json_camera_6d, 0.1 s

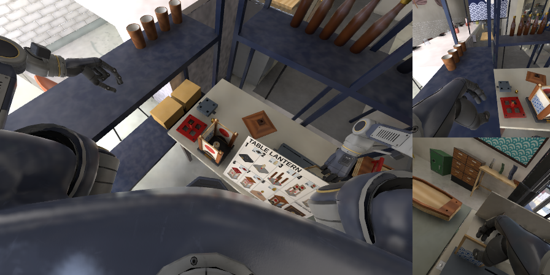R 553 168 618, 13 54 83, -63 69 -34, 24, tips 15 27 125, 24 66 125, 6 66 125, -10 40 66, -22 39 59. L -343 -198 519, 48 47 74, -30 88 -37, 24, tips 15 -27 125, 24 -66 125, 6 -67 125, -10 -40 66, -22 -40 59. Base. Head 8 67. Camera 804, 0 -39 -92
{"right": {"position": [0.553, 0.168, 0.618], "rotation": [0.762, 0.484, -0.430, -0.634, 0.693, -0.345], "gripper": 0.024, "thumb": [0.015, 0.027, 0.125], "index": [0.024, 0.066, 0.125], "middle": [0.006, 0.066, 0.125], "ring": [-0.010, 0.040, 0.066], "little": [-0.022, 0.039, 0.059]}, "left": {"position": [-0.343, -0.198, 0.519], "rotation": [0.824, 0.050, -0.565, -0.305, 0.879, -0.366], "gripper": 0.024, "thumb": [0.015, -0.027, 0.125], "index": [0.024, -0.066, 0.125], "middle": [0.006, -0.067, 0.125], "ring": [-0.010, -0.040, 0.066], "little": [-0.022, -0.040, 0.059]}, "base": [0.000, 0.000, 0.000], "head": [0.137, 1.171]}

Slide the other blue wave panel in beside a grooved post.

{"right": {"position": [0.553, 0.168, 0.618], "rotation": [0.762, 0.486, -0.428, -0.634, 0.692, -0.344], "gripper": 0.012, "thumb": [0.015, 0.034, 0.125], "index": [0.024, 0.060, 0.125], "middle": [0.007, 0.061, 0.125], "ring": [-0.010, 0.040, 0.065], "little": [-0.022, 0.039, 0.059]}, "left": {"position": [-0.343, -0.198, 0.519], "rotation": [0.823, 0.050, -0.565, -0.305, 0.879, -0.366], "gripper": 0.024, "thumb": [0.015, -0.027, 0.125], "index": [0.024, -0.066, 0.125], "middle": [0.006, -0.067, 0.125], "ring": [-0.010, -0.041, 0.065], "little": [-0.021, -0.040, 0.059]}, "base": [0.000, 0.000, 0.001], "head": [0.136, 1.170]}
